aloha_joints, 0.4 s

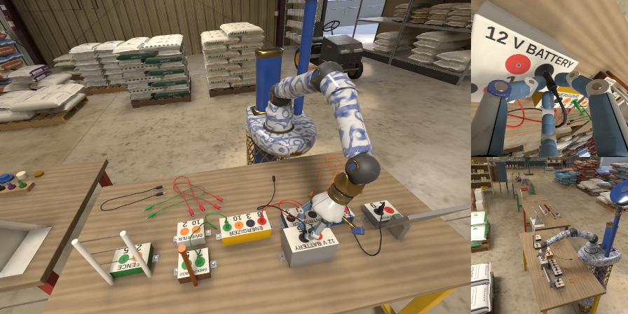R joints -11 57 -19 66 -9 60 93, 650 -96 137, -1 -41 -91, 3 -91 41, 17, tips 0 -14 143, 16 7 145, -16 7 146. Torso joints 581. Base. Camera 1001 -339 714, -80 9 -60, 15 99 -6
[-0.191, 0.991, -0.340, 1.152, -0.164, 1.042, 1.625, 0.12, 0.000, -0.014, 0.143, 0.016, 0.007, 0.145, -0.016, 0.007, 0.146, 0.581, 0.000, 0.000, 0.000]

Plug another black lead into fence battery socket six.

[0.067, 0.943, -0.142, 1.092, 0.059, 1.109, 1.375, 0.17, 0.000, -0.019, 0.146, 0.017, 0.010, 0.146, -0.018, 0.010, 0.147, 0.581, 0.000, 0.000, 0.000]
